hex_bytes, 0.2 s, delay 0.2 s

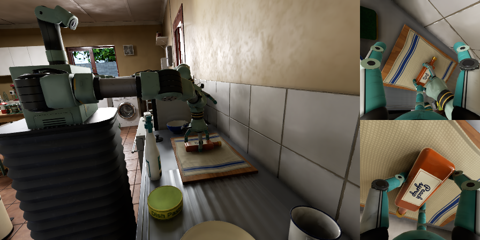R 72 372 808, 0 100 1, -11 -1 99, 94, tips 0 -38 149, 51 37 147, -51 37 146. L 117 210 969, 41 90 -14, 86 -44 -27, 142, tips 0 82 147, 71 -41 147, -71 -41 147. Base. Camera 407, -2 27 96, 100 7 0

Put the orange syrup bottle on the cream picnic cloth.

8018028048008008003928007997FB7F27EA8168117F0816800800800800800800000800800800800800800800800800800800800
